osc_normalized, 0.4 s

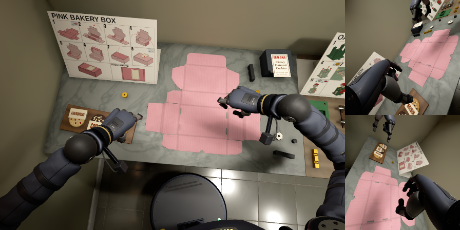R 453 -168 247, 6 7 -100, 67 74 9, 11, tips 18 28 106, 18 66 107, 6 43 75, -10 40 66, -22 39 60. L 455 171 247, 6 -7 -100, -66 74 -9, 53, tips 15 0 125, 15 -93 126, 6 -44 75, -10 -40 66, -22 -39 60. Base. Camera 290 75 947, 25 -6 -97, -20 -98 1

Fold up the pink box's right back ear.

[0.000, 0.000, 0.000, 0.000, 0.000, 0.000, 0.77, 0.000, 0.000, 0.000, 0.000, 0.000, 0.000, 0.000, 0.000, 0.000, 0.000, 0.000, 0.000, 0.000, 0.000, 0.000, 0.000, -0.003, 0.000, 0.000, 0.000, 0.000, -0.11, 0.000, 0.000, 0.000, 0.000, 0.000, 0.000, 0.000, 0.000, 0.000, 0.000, 0.000, 0.000, 0.000, 0.000, 0.000, 0.048, -0.005, -0.327]
